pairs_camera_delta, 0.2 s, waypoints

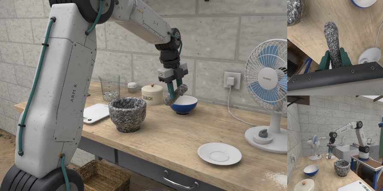R 132 -4 1027, 20 90 38, 82 -37 44, 30. Camera 1386, -3 -95 -31

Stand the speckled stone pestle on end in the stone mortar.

position x=-51 y=-37 z=+11 rotation rx=-12.6 ry=-3.1 rz=-10.5 grip=-30
